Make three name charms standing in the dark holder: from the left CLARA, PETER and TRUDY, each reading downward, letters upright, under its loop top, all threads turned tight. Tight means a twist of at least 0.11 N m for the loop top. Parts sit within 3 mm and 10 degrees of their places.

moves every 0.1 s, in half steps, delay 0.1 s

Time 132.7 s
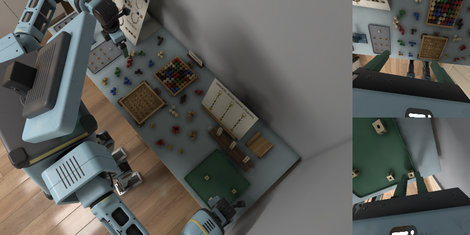C571 R531818254500600500550500414023e473728216 L429752421500600500557500418110e367712464

hold
hold
R500500500500500500477
hold
hold
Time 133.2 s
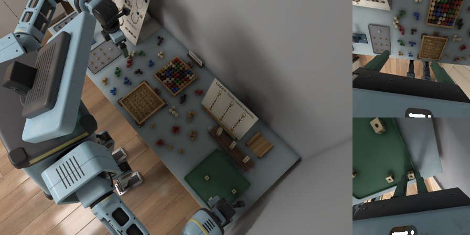C571 R531819254500600500551500414015e473729216 L429752421500600500557500418110e367712464

hold
hold
hold
R501474502
R506446508
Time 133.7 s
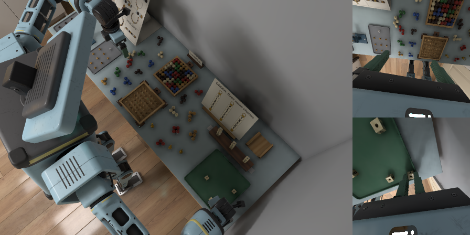C571 R531818254500600500551500414015e473727216 L429752421500600500557500418110e367712464

R519430533500496500500
R533430562501490502500
R548438581501486502500
R556450593500484500500e544574570
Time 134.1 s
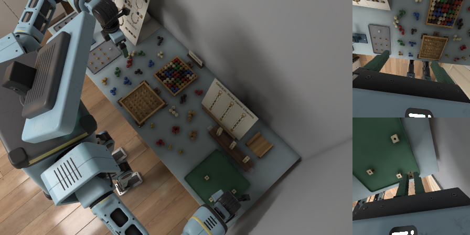C571 R537803264500600500555500416015e477733221 L429752421500600500557500418110e367712464

R558454599500484500500e553558586
R558454599500484500500
R556456598500484500500
R557454597501486497500
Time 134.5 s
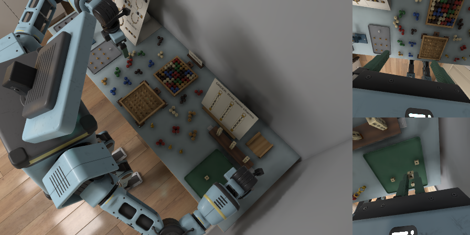C571 R550792285500600500565501424015e489743242 L429752421500600500557500418110e367712464

R557462595499488498500
R552474591499488498500
R542488571
R529500546
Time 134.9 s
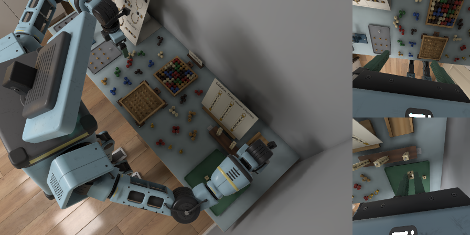C571 R563783307501600500572500431015e498741265 L429752421500600500557500418110e367712464

R515504520
R504502505
hold
hold
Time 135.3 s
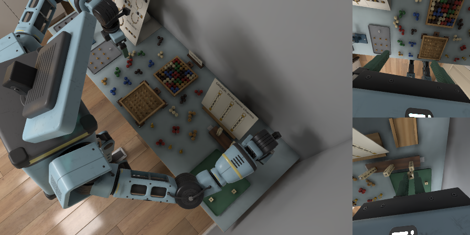C571 R565784309502600500572499431015e499740269 L429752421500600500557500418110e367712464

hold
hold
hold
R502512499494500507500
R502524499489500514500
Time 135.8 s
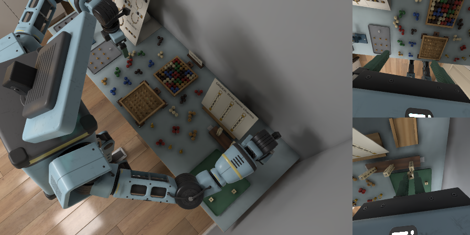C571 R565786309498600498572500431015e499740271 L429752421500600500557500418110e367712464

R500526500488500512500
R498522501491500508500
R500520500
R499524498
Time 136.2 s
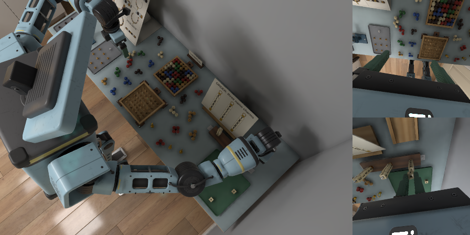C571 R566790309492599492572500430015e500738279 L429752421500600500557500418110e367712464

R499528498
R500528500
R501516502
R499510498
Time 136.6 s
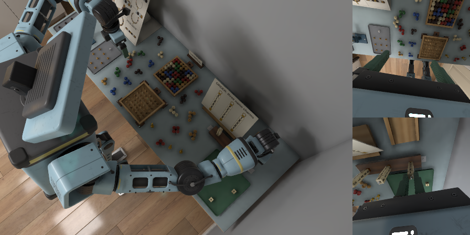C571 R566794309493599493572500431015e500740280 L429752421500600500557500418110e367712464

R499510498498500501500
hold
hold
R499508498498500501510
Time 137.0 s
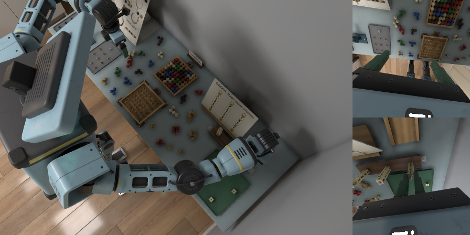C571 R566794309493599492572500431015e500740280 L429752421500600500557500418110e367712464

R499508498500500500508
hold
R500498500500500500500
hold
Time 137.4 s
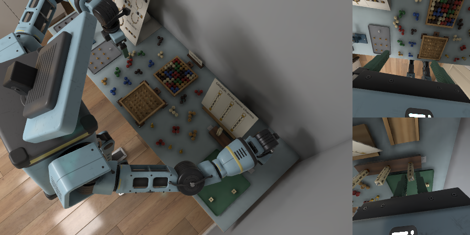C571 R566795309493599492572500431023e500740280 L429752421500600500557500418110e367712464

hold
hold
R500476500
R494456502
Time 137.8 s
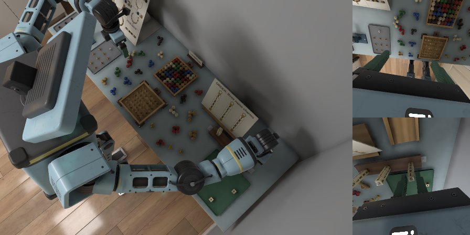C571 R565793309493599492572500431023e500740279 L429752421500600500557500418110e367712464

R472468506502498499500
R447496508502496499500
R434508509502494499500
R420514513504494498500e477532432
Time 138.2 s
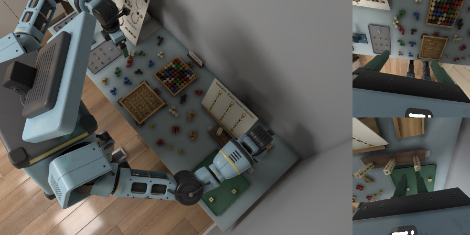C571 R556790311494600493574499433023e497745268 L429752421500600500557500418110e367712464

R404524515504492498500
R393530516504492498500
R390534517504492500500
R390532517504490500500
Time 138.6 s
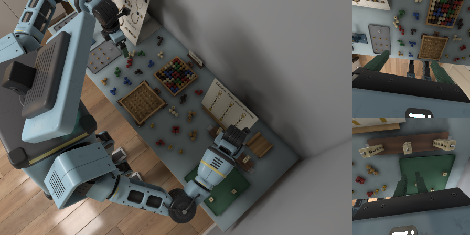C571 R533796315497600495578499437023e490752254 L429752421500600500557500418110e367712464

R390534517504490498500
R390534517504492498500
R390532517504492500500
R392532518504492500500
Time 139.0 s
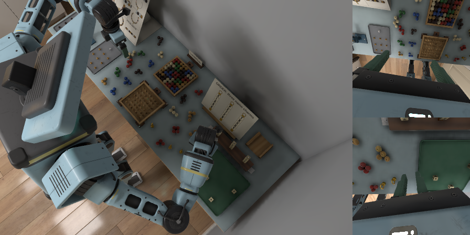C571 R509803319499600498582500443023e484758247 L429752421500600500557500418110e367712464

R402532516504492498500
R427530512502494499500
R455526507503496501500
R479518502
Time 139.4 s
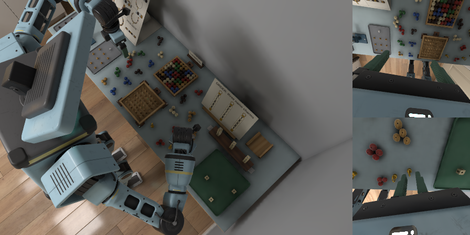C571 R492810321500600500585500447023e480762245 L429752421500600500557500418110e367712464

R494508501
hold
hold
hold
R502516499500500500497
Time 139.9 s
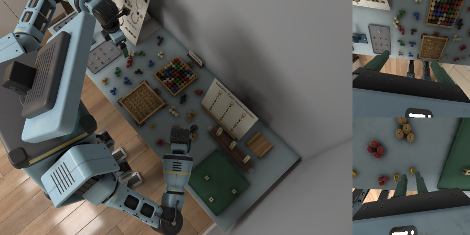C571 R492810322500600500585500447023e479762245 L429752421500600500557500418110e367712464

R501534497499502498492
R499538498
R502530499
R502518499
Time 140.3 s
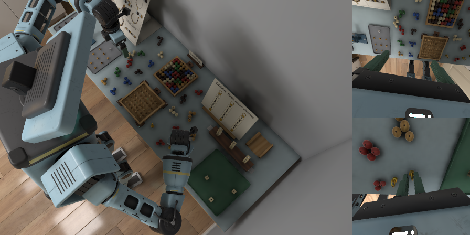C571 R492818321500600500584500446015e478765245 L429752421500600500557500418110e367712464

hold
hold
R500500500500500500485
hold
